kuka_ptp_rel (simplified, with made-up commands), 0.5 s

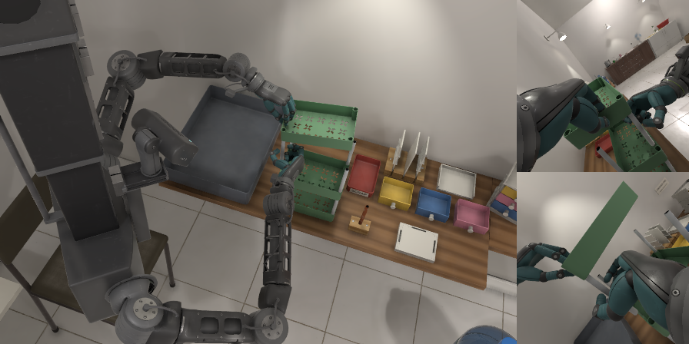R joints 69 22 -68 94 34 -20 120, 598 157 298, -3 100 -9, 100 3 6, 15, tips 17 26 106, 17 68 108, 6 43 73, -10 40 66. L joints 128 57 -112 93 -52 40 161, 616 197 373, 28 -32 -91, -63 65 -42, 0, tips 15 -41 124, 21 -53 125, 3 -51 125, -13 -49 121. Torso joints 209. Base. Camera 61 -747 1500, 28 55 -79, 92 -38 6

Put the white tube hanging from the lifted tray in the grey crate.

R: PTP_REL {A1 -0.02, A2 -0.33, A3 0.03, A4 -0.27, A5 -0.10, A6 -0.04, A7 -0.05}
R: GRIP(7.8)
R: SET_thumb({thumb_x -0.4, thumb_y 4.6, thumb_z -0.4})
R: SET_index({index_x 0.0, index_y -6.1, index_z 0.2})
